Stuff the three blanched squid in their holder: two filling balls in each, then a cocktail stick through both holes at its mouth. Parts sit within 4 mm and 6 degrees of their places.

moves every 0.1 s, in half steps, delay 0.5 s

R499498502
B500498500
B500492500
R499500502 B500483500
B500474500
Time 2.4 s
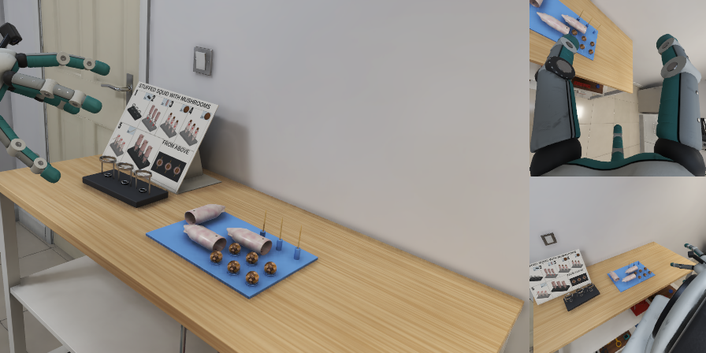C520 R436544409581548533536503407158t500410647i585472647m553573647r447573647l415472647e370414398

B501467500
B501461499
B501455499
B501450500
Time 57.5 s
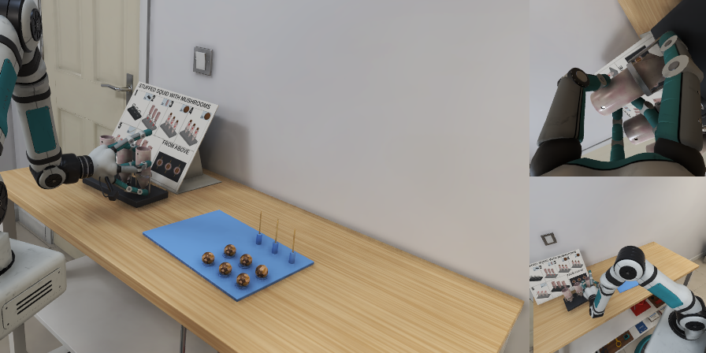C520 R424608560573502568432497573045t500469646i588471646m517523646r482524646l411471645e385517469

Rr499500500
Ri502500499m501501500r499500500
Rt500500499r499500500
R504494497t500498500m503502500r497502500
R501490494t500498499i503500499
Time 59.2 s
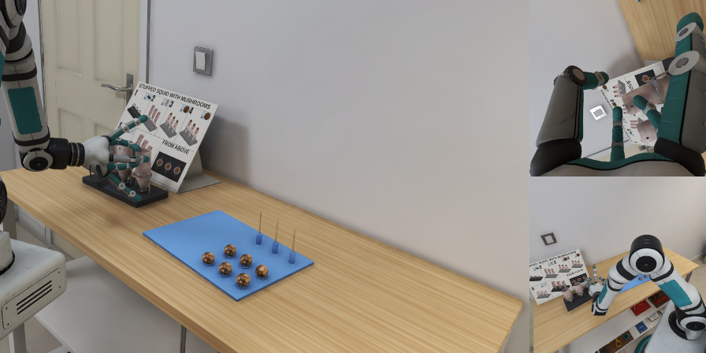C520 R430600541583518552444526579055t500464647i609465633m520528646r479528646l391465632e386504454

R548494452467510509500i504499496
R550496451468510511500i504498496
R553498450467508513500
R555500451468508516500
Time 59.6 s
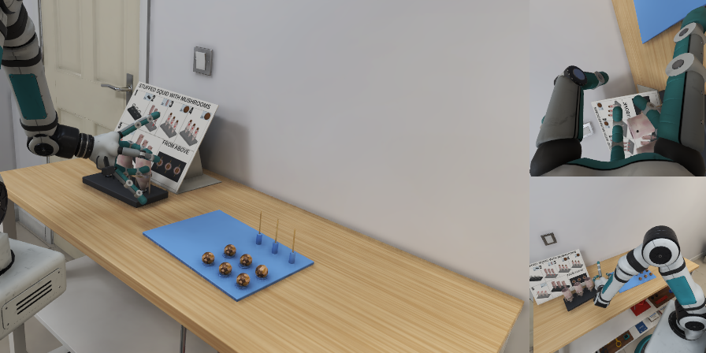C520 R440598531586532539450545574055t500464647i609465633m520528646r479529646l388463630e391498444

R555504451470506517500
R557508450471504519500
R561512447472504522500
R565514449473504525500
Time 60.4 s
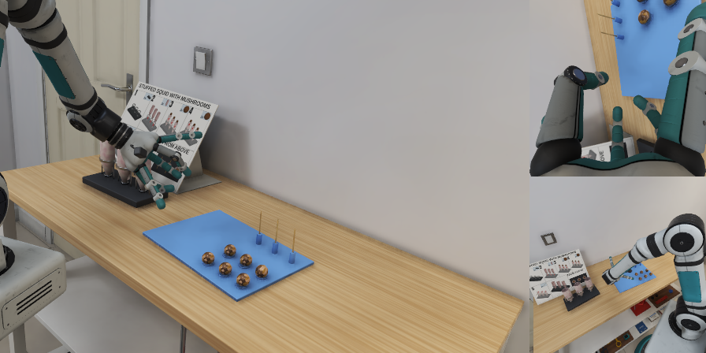C520 R464601509577563508443563552055t500464647i611464631m520528646r479529646l388463629e399493431

R577542446486492529500
R573546449491490529500
R553542463493488523500
R529536476495488515500
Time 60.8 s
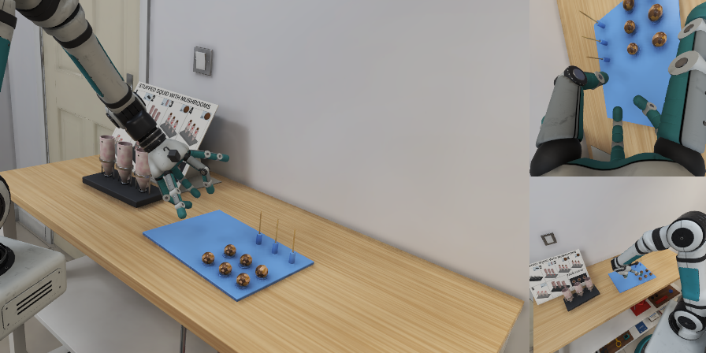C520 R479608497562578497429558540055t500464647i611464631m520528646r479529646l388463629e405493429

R513526486496492509500
R505514494498494504500
R502506496499496502500
R502502496
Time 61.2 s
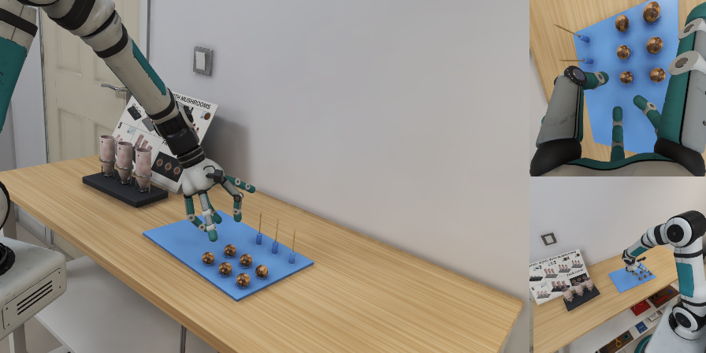C520 R492617489547588495417546532055t500464647i611464630m520528646r479529646l388463629e415495431

hold
hold
hold
hold
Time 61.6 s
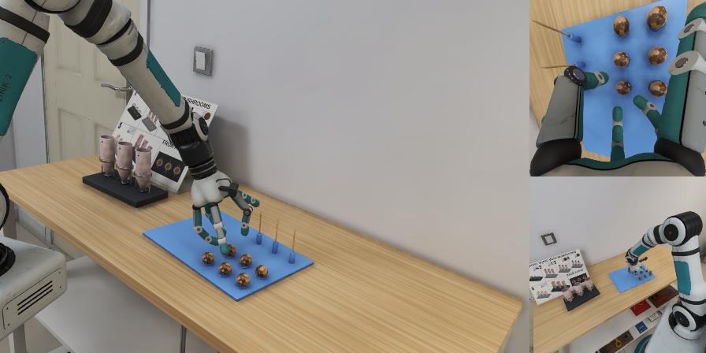C520 R494622487543590496413543526055t500464647i611464630m520528646r479529646l388463629e418496432

hold
R498498499
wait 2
R499498497
hold
R499502497t500502500m499499500r501499500
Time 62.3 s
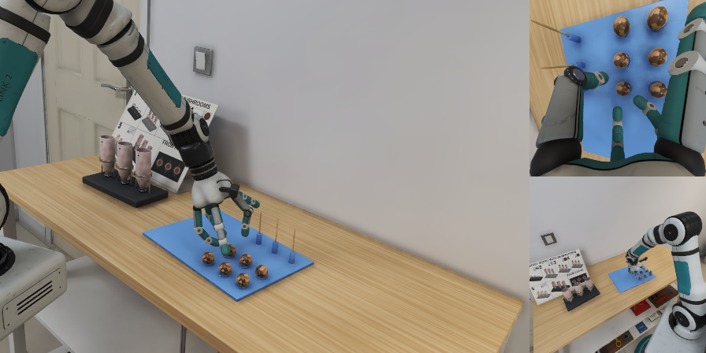C520 R494622487543590496414543526055t500464647i611464630m520528646r479529646l388463629e418497432

R501518498t500506500m497496500r503496500
R503536499t500509500m495493500r505493500
R501540498t500511500m494491500r506491500
R501530498t500511500m493490500r507491500
R498516499t500511500m493490500r507490500
Rt500507500m493491500r507490500
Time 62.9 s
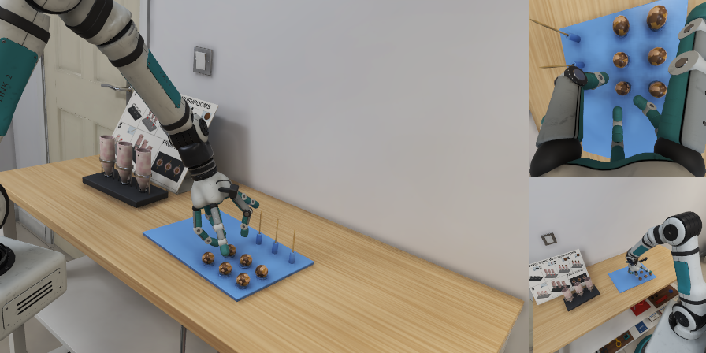C520 R494624487543590496414543526050t500468647i611464630m519527647r480527647l388463629e419497433

Rt500506500m500500499r504496500
Rt500504498i501500499m498498498r502498498
Rt500508495i499501501m496496496r503497496l503501503
Ri495502504m496495497r503496496l506502505
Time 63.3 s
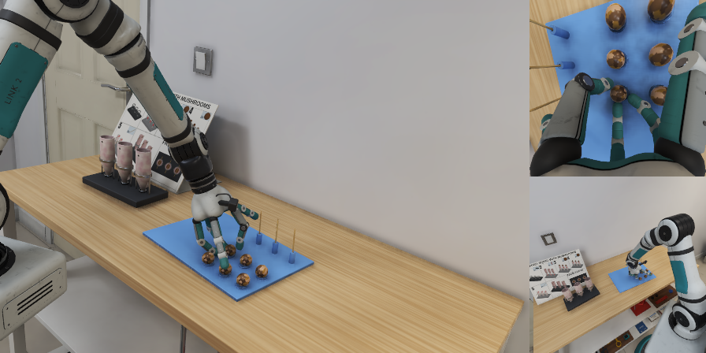C520 R494630487543590495413543526028t500479647i611464630m513518647r487518647l388463629e422499437

Ri494502505r503495496
Rt500505497i494502505l506502505
R498480499i497501502l506502505
R496446503500498500500i499500501l506502505
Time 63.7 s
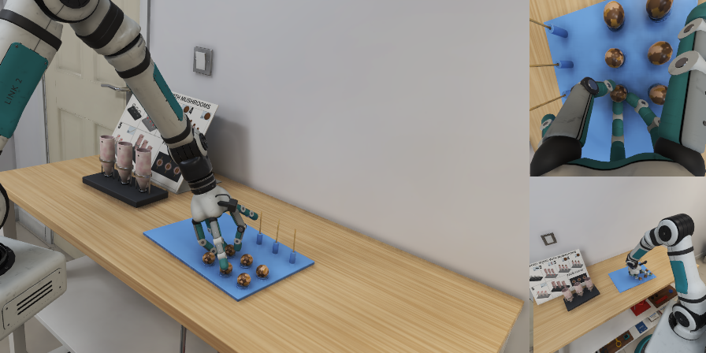C520 R494630487543590496414543526024t500482647i610464632m512517647r488517647l389464630e422499437

R481426517500492500500t500506497r503495498l506502504
R458432537500482500500i497501502l506502504
R440444555498476499500i498501501l505502503
R434456564498472499500t500507497i498501501m496495497l506502503
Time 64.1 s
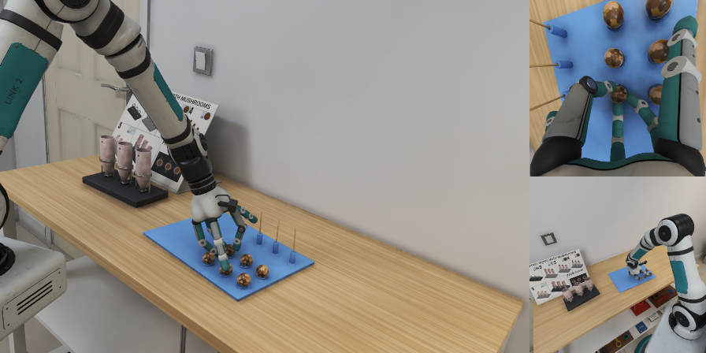C520 R494629487543590496414543526023t500482646i602467639m512516647r488516646l395466636e421499436

R430462566498472499500i497501502m496494497r504494497l505502503
R430464566501472498500t500508496i495501503l505502503
R430466566501470498500m496493496r505493496l505502502
R429468564500470500500i497501501l503501502
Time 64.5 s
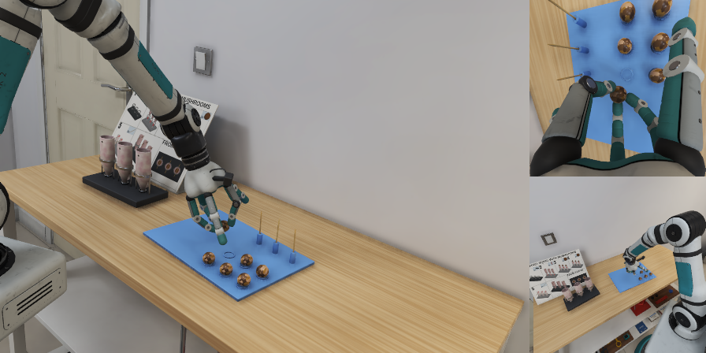C520 R483613497544590501411544513023t500482646i599468640m512516647r488516647l403468641e412494430

R429468565500472500500t500508496i498501501l503501501
R430468566501472498500i498501501m496494497
R430472566501474498500i496501502
R429474568500474500500
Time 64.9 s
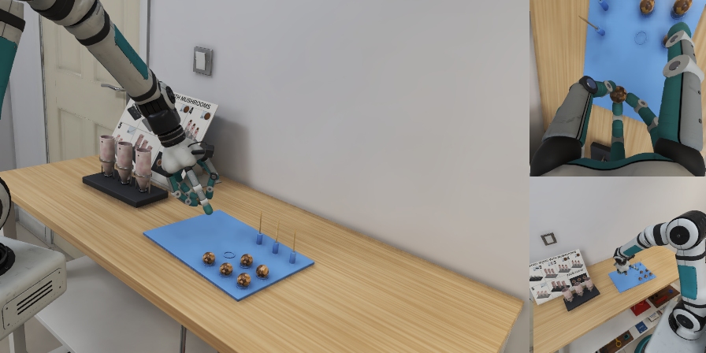C520 R470607510545589509411545496023t500482646i596469642m512516647r488516647l408470644e406493429

R429474568498474499500
R429476568498474499500t500507497m496495497r504494497
R428478567500474500500t500506497i498501500m497495497r503495497
R429480568501476498500i499501500
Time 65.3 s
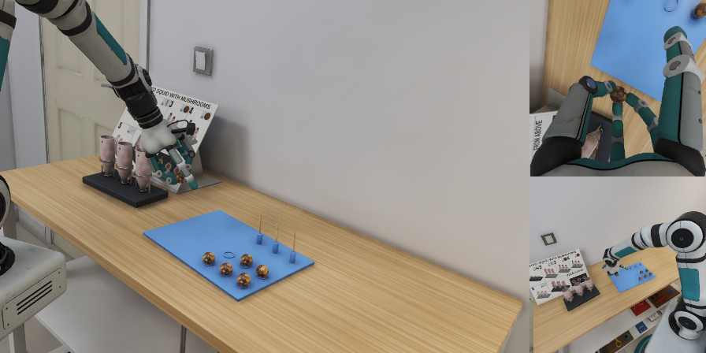C520 R454600525543588518414546477023t500482646i593470644m512516646r488516646l411471645e402493430

R429480568501476498500t500507496
R429482568502476501500t500506497i501500500m497496498
R428484567502476501500l499500500
R429486568501478498500m497495498
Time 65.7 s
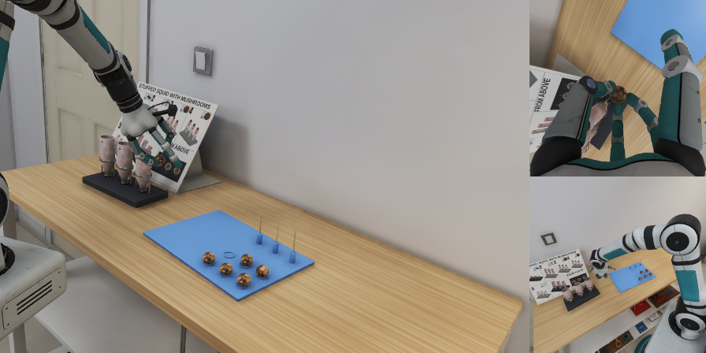C520 R435595543539588526422547458023t500482647i589471645m512516646r488516646l411471645e399494435

R429488570501480498500
R427488569503478499500
R428490567503478499500
R429494568503480499500t500507496
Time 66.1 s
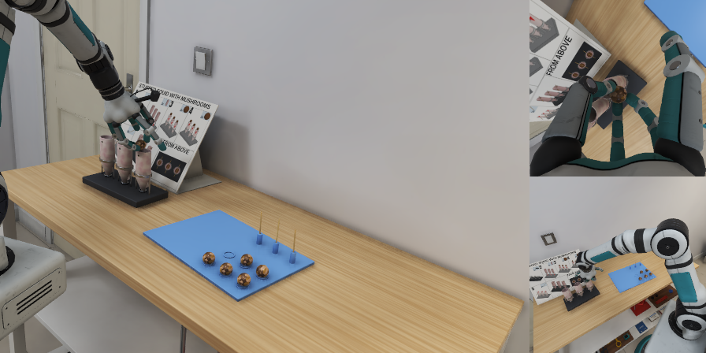C520 R419591559535588532431548445023t500482646i590471645m512516646r488516646l410471645e396497443

R441504558500484500500t500506497r503496498
R459518538497488501500t500507496r504495497
R479522521497490501500t500506498r503495498
R491514509498494499500
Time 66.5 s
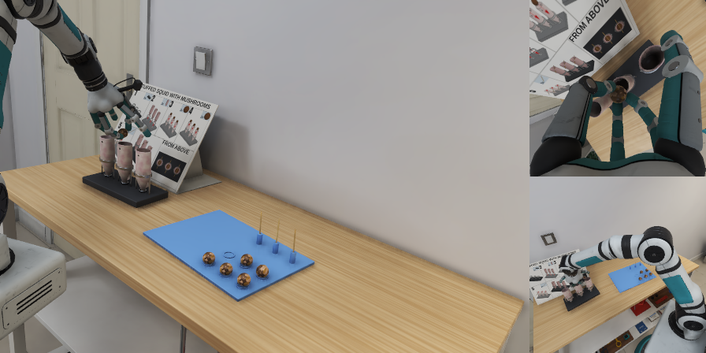C520 R402590575531587538442549435023t500482646i590471645m512516647r488516646l410471645e391503452

R496504503
R497502501t500506497
hold
hold
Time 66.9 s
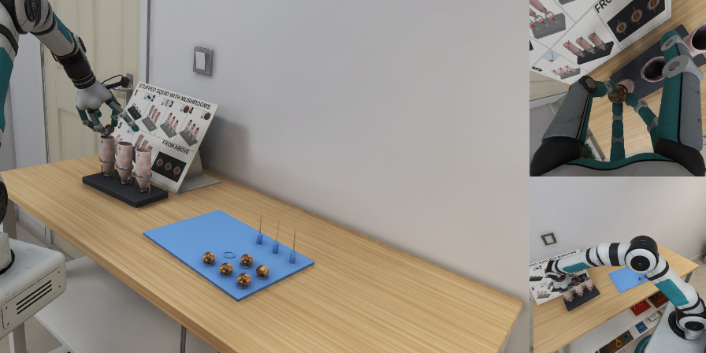C520 R394593582528588538447547429023t500482646i590471645m512516647r488516646l410471645e388509461

hold
hold
hold
R504496495
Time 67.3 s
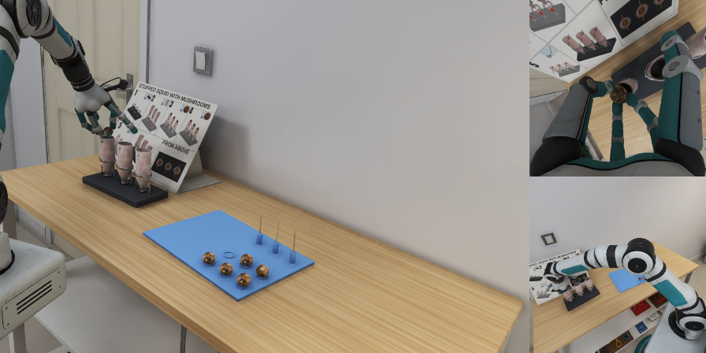C520 R393594583528588538448548429023t500481647i590471645m512516647r488516647l410471645e388510462

hold
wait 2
R498502499t500503499m499498499r502498499
R496504498t500499500m500499500r500499500
R497502496m500501500r500501500
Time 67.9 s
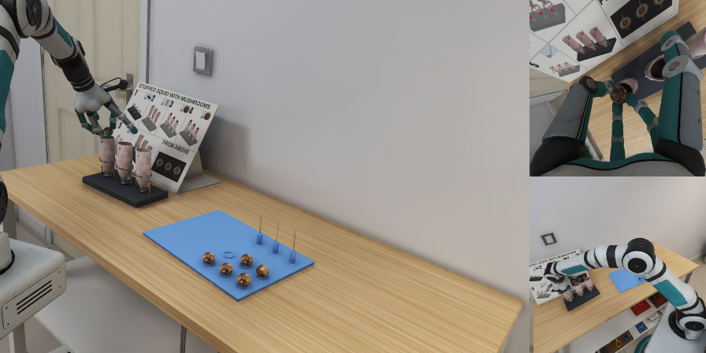C520 R393594583528588539448548429023t500481647i590471645m512516647r488516647l410471645e388510462

Rm500501500r499501500
Rt500500499m501501500
R501498498t500499500m501501500r499501500
Rt500496500m503503500r498503500
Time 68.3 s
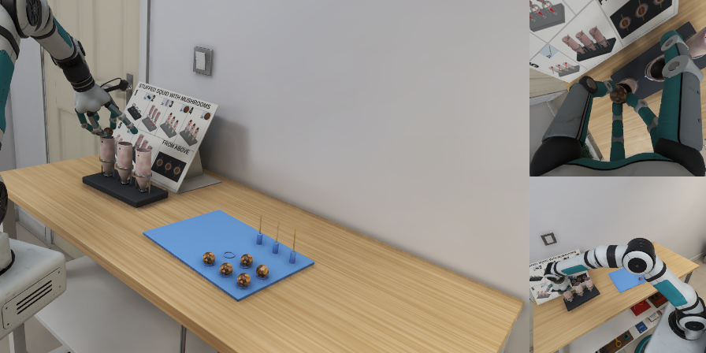C520 R393595583528588538448548429025t500480647i590471645m512516647r488516647l410471645e387510462

Rm503504500
Rt500500499m501502500r500499500
R512486484t500499500m503504500r499501500
R528466465498500499500t500495500i511496494m504507500r497504500l489496494
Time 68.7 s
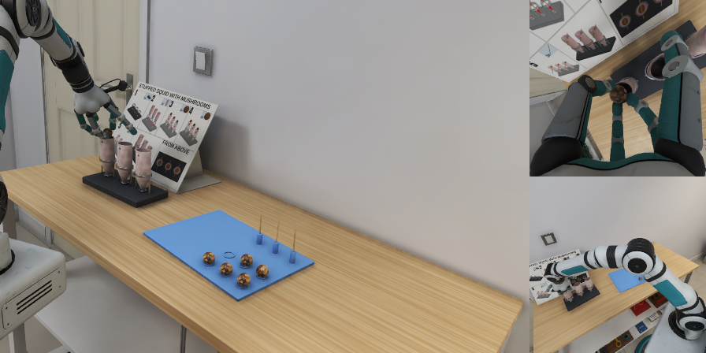C520 R393595583528588539448548429027t500479647i590471645m513517647r487518647l410471645e387510462

R543468443496502500500t500491500i515495491m505508500r495507500l485495491
R553496423494502499500t500491500i515495491r495507500l486495491
R558516412495504497500i512496491m502503500r497505500l490497492
R561520410495504497500i509497492l491497492
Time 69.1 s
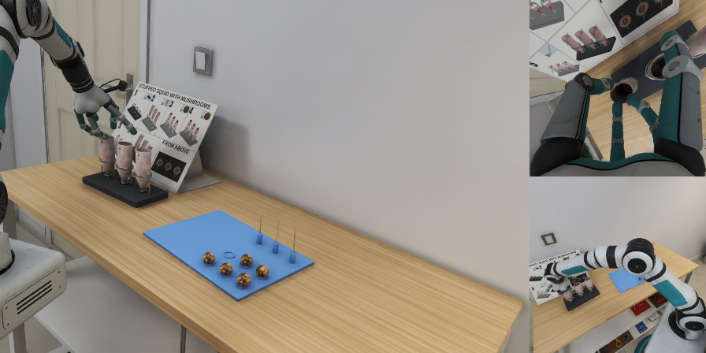C520 R394593581528588538448548429032t500477647i590471645m515520647r486519647l410471645e388509461

R562518412496504500500i507498494l492497493
R562518412496506500500
R562518412496508500500
R564520413498508499500
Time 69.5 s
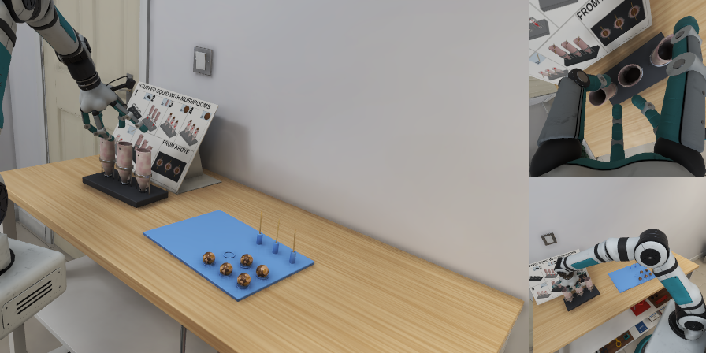C520 R405593567530589535447546428049t500468647i606466636m519527647r481525647l395466636e392501450

R566520414498510499500
R566518414498510499500
R565518416500512500500
R565520416499514502500
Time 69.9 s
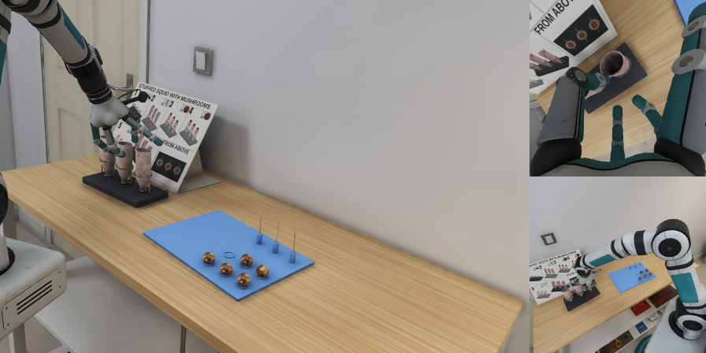C520 R418597548531590531445544429050t500467647i613464629m519527646r481526647l387463629e396495437

R567520417499514502500
R569518418500514500500
R569518418501516498500
R569520418502518501500
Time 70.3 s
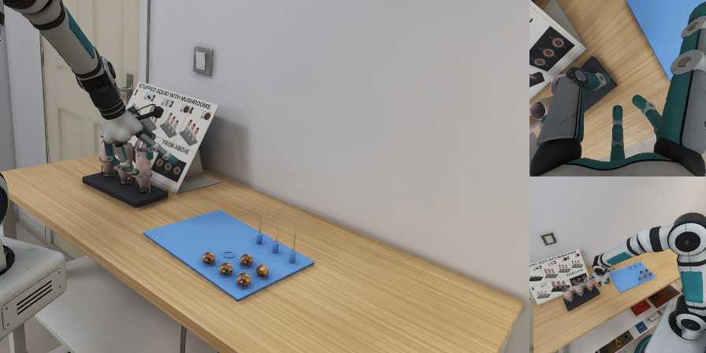C520 R433602530533590529439544434050t500467647i613464629m519527646r481526647l387463629e398491426

R570520418502520501500
R569520420503520499500
R571520421503520499500
R571520421502522501500
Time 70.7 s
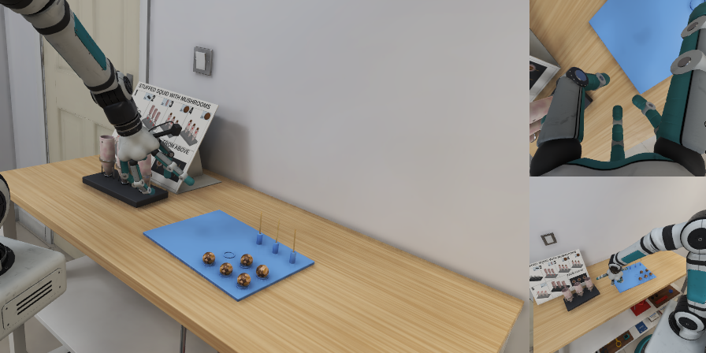C520 R448607512536590526432544441050t500467647i613464629m519527646r481526647l387463629e399490418

R572522424502524501500
R572524424501524498500
R561526438500518500500
R540530459499510502500
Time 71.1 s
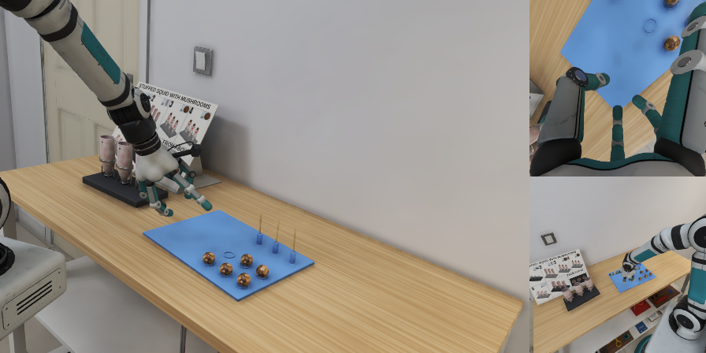C520 R466612492538590522423544454050t500467647i613464629m519527646r481526647l387463629e400489414

R522528477499506502500
R511518490499504502500
R505508494
hold
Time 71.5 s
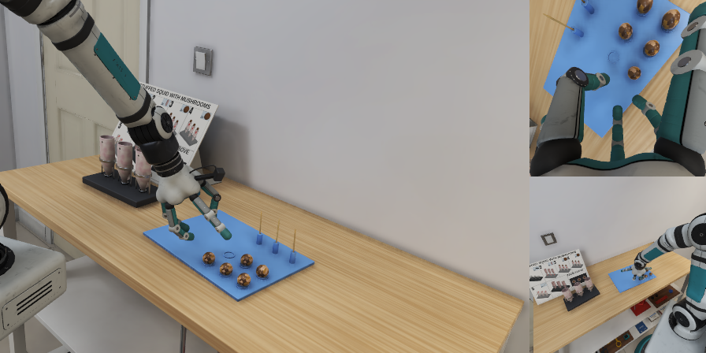C520 R480618478540590517416543467050t500467647i613464629m519527646r481526647l387463629e404490415

R501500498
hold
R501498498
hold
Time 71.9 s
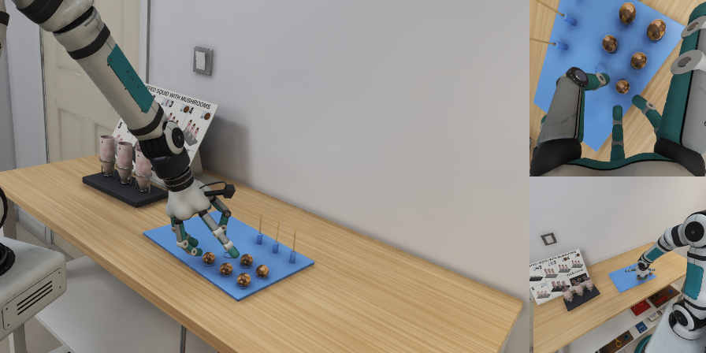C520 R482622476539591515415542469050t500467647i613464629m519527646r481526647l387463629e408491417

hold
hold
R500500500
hold
R497500501
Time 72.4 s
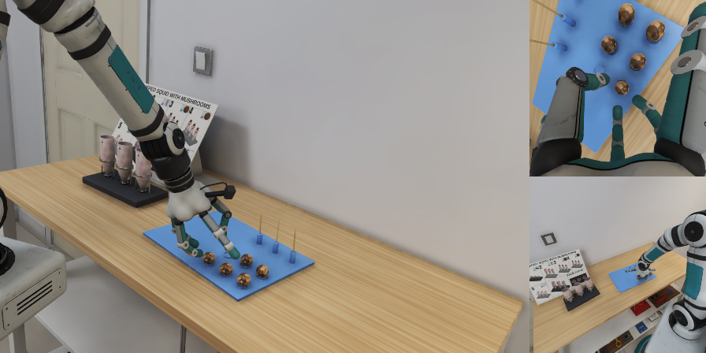C520 R482622476540591515415542468050t500467647i613464629m519527646r481526647l387463629e408491417

R498500499
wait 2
R503518499t500502500m499499500r502498500
R504538500t500506500m497496500r504495500
R504540500t500509500m495493500r506493500
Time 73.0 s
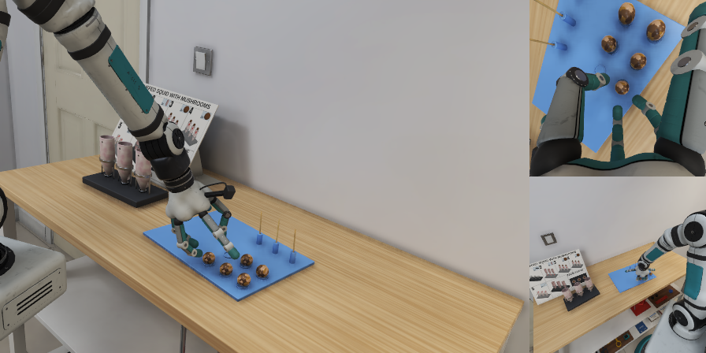C520 R482622476540591515415542468050t500467647i613464629m519527646r481526647l387463629e408491418

R500530500t500511500m494491500r507491500
R499514497t500511500m493490500r507490500
R499502497500500500500t500511500m493490500r507490500
Rt500506500m497496500r504495500
R500500500t500503498m499499498r502497498
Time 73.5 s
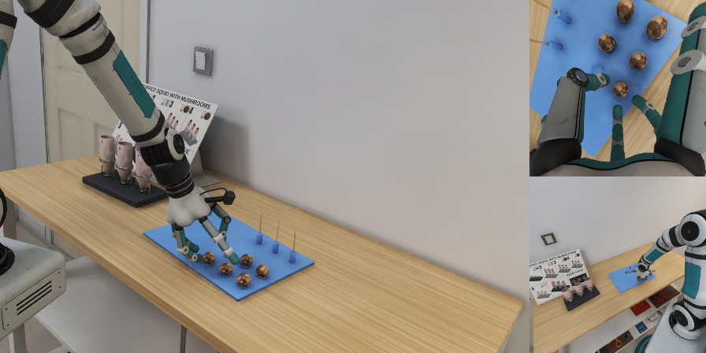C520 R483628476539591515415542468041t500472647i613464629m517524647r484523647l387463629e412492422

Rt500506495i498500501m497496496r504495495l503501503
Rt500509494i495501504m495494495r505493494l506502505
R500492500i494502505m496495497r505494496l506502505
R496462503t500508496i494502505l506502505
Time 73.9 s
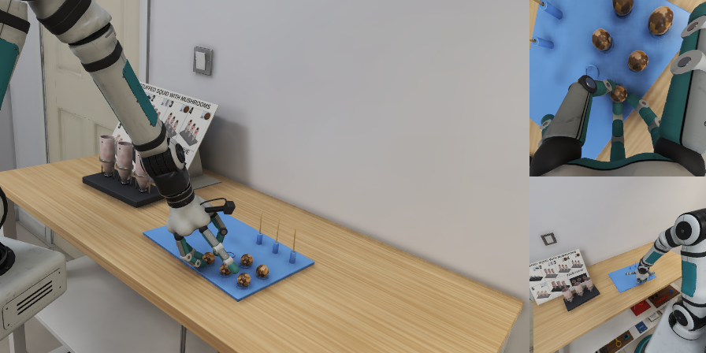C520 R483630476539591515415542468024t500481648i613464629m512516648r489515649l387463629e413493423

R490432511498496499500i494502505l506502505
R472428535499490497500i494502505m496495497l506502505
R453442560501484498500i494502504r505493496l506502504
R444456575501480498500t500509496i494502504m495494497l506502504
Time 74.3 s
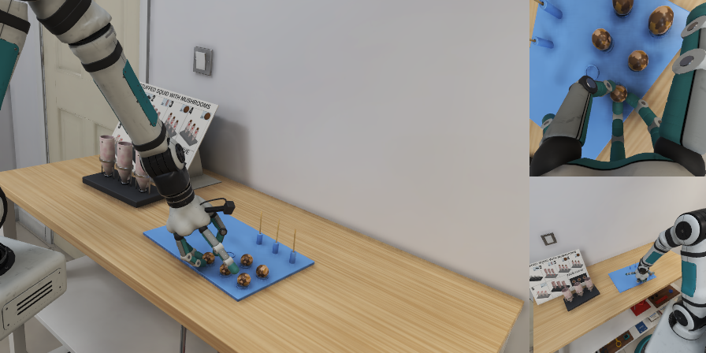C520 R483630476539591515415542468023t500481647i609464632m512516646r489515647l391464632e413493423

R439464580501478498500i494502504l506502504
R439468580501478498500i493502504l507502504
R439468580503480499500l505502503
R439470581502482501500
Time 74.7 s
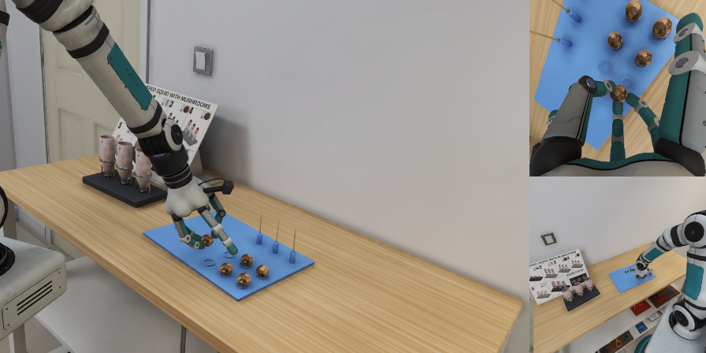C520 R477616484540590518418543463023t500481647i602467638m512516646r489515647l398467638e404490416

R439470581502482501500i496501502l503501501
R439472581503482499500
R439472580503482499500
R439472581502484501500i498501501l503501501
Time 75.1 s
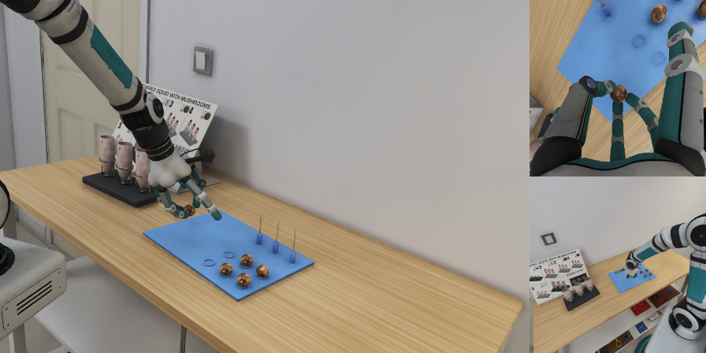C520 R463608502538589524426545450023t500482647i594469643m512516647r489515647l406469643e401490416

R439474581502484501500
R439474581503486499500
R439474580502488501500
R439476581502488501500
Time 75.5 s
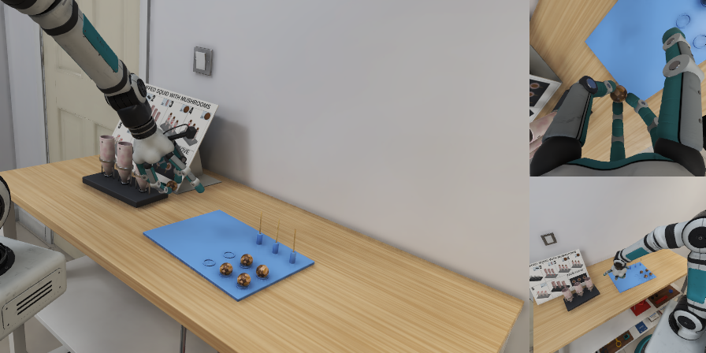C520 R449602520535589530434546441022t500482647i591470644m512516647r489515647l409470644e400490421

R439478581504488500500
R439478581504490500500
R439478581504490502500
R439480581504490502500
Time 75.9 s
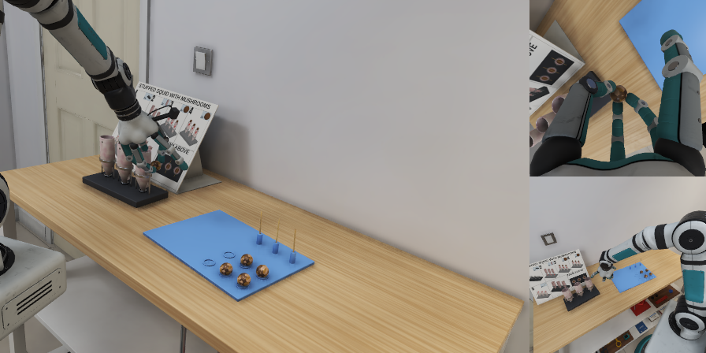C520 R435597538532588534440547435022t500482647i590471645m512516647r489515647l411471645e399492429

R443486577504492502500
R457502557502496501500
R472516535497498501500
R487516518497498501500
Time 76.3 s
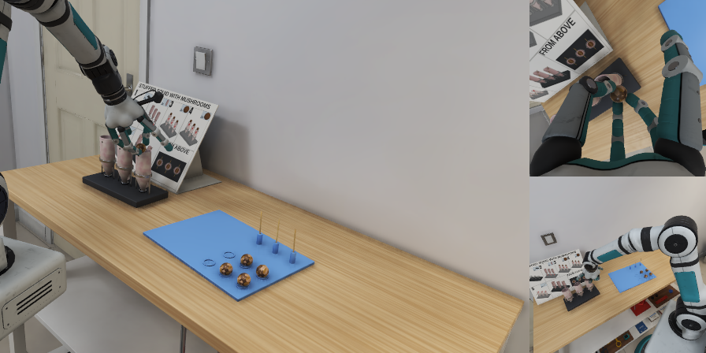C520 R422593555530588537445548432022t500482647i590471645m512516647r489515647l411471645e397496440

R494510508
R496502503
hold
hold
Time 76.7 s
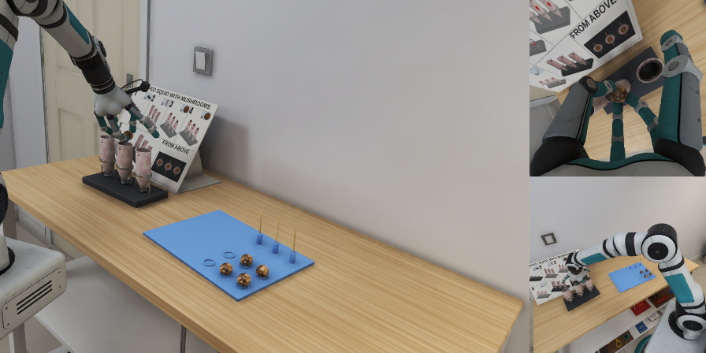C520 R410593570528588538448547429022t500482647i590471645m512516647r489515647l411471645e394502451

hold
hold
hold
R504498497
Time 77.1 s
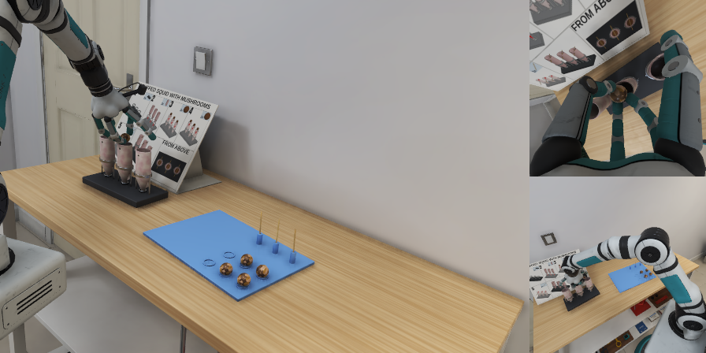C520 R409594572527588538448547429022t500482647i590471645m512516647r489515647l411471645e394503452

hold
R502498496
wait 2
R500500496t500506497m497495497r505495497
R501502494t500502499m499498499r502498499
Rt500499500m500501500r499500500
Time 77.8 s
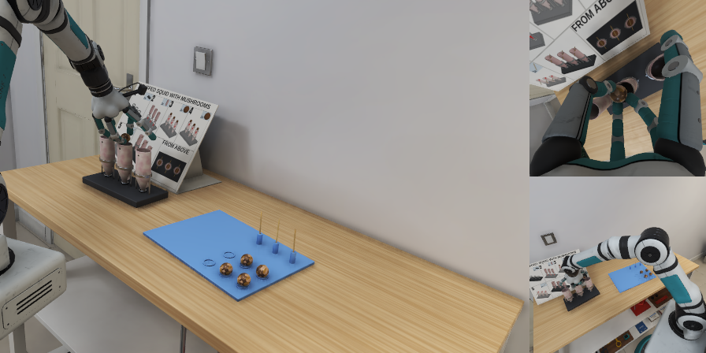C520 R409594572527588538448547429022t500482647i590471645m512516647r489515647l411471645e394503452

Rm500501500r499500500
Rt500499500m500501500r499501500
Rm501501500
Rt500497500i501500499m502503500r498503500l498500499
R505494494499502502500t500499500m501501500r499502500
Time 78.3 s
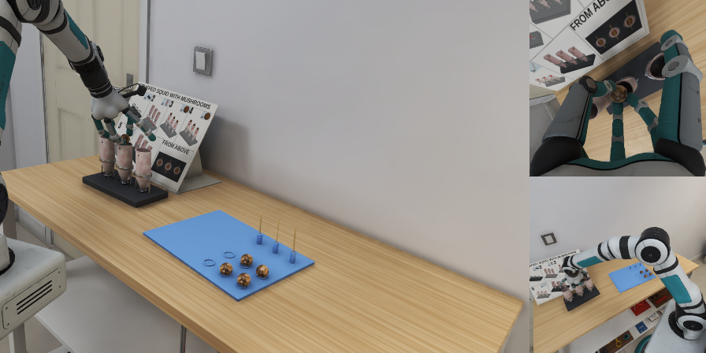C520 R409595571527588538448547429025t500480647i590471645m513517647r488516647l411471645e394503452

R520476481497506501500t500496500i505498497m503503500r497504500l494498497
R538466463497512501500t500493500i512496493m504505500r496506500l487495492
R556484445497518501500t500490499i513496492m506508499r494508499l484495490
R568510433497522501500i513496492m504507500l488496492
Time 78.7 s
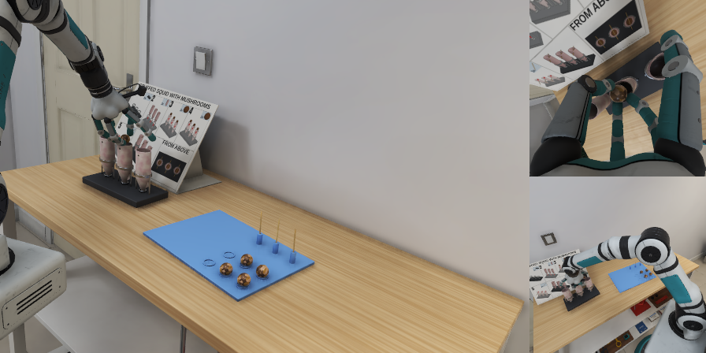C520 R409595571527588538448547429027t500479647i590471645m513518647r487517647l411471645e394503452

R570520427497524501500t500495500i510497492m502504500l491497494
R571518426497524501500i509497493l494498495
R571518426496526500500i506498495l494498495
R570520427496526500500
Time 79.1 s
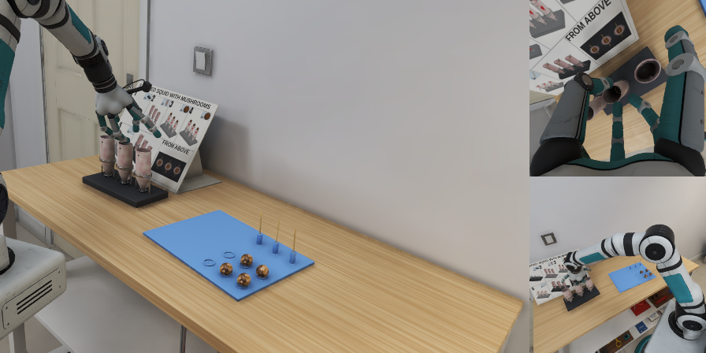C520 R419592562530589533440545434044t500470647i601467638m518524646r483524647l397467637e396499447

R570520427497526501500i502499498
R570520427500526500500
R570518427498528499500l499500499
R571518426498528499500
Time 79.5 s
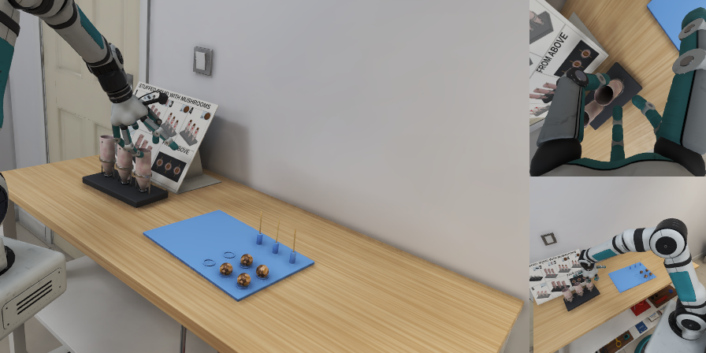C520 R434596546535590525428543445050t500467647i612464630m519527647r480526647l390464631e399496440

R572518428500528500500
R572520428500530500500
R570520427498530499500
R570520427498530499500
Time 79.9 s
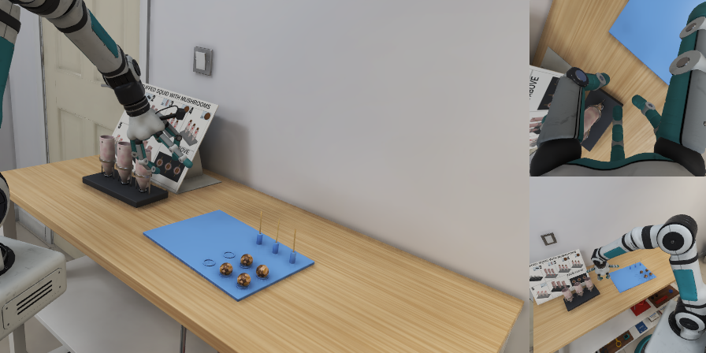C520 R448601533539591518420542459050t500467647i612463630m519527647r480526647l388464630e402494435

R570518427501530498500
R571520426501532498500
R571518426501532498500
R570520427501532498500
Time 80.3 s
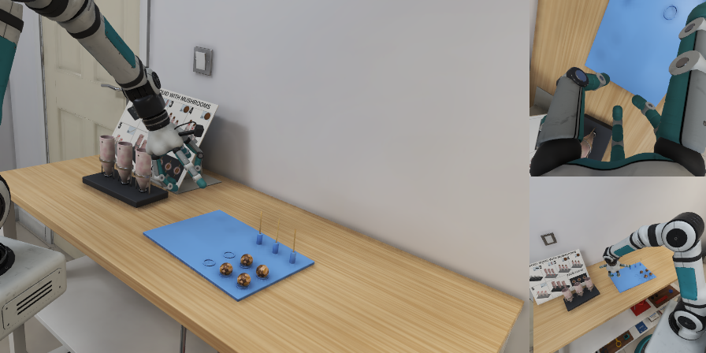C520 R466606515541591507412542480050t500467647i612464630m519527647r480526647l387464629e406494432

R570520427501532498500
R570520427501532498500
R570520429502530496500
R563524435502528496500
